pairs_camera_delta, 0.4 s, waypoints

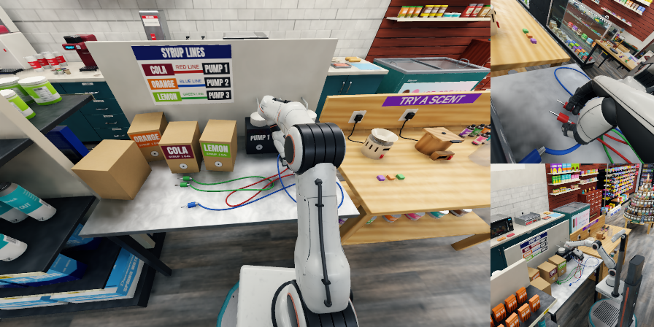R 225 -2 822, 12 65 75, 56 58 -59, 31, tips 21 40 176, 34 93 178, 9 93 178, -14 57 93, -30 55 85. Base. Camera 622, 0 -71 -70

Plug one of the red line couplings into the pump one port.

position x=+2 y=+17 z=+16 rotation rx=-0.1 ry=+0.1 rz=+0.1 thumb thumb_x=+0 thumb_y=+0 thumb_z=+0 index index_x=+0 index_y=+1 index_z=+0 middle middle_x=+0 middle_y=+0 middle_z=+0 ring ring_x=+0 ring_y=+1 ring_z=-1 little little_x=+0 little_y=+0 little_z=-1 | base forward=+0 left=+0 turn_left=+0.0
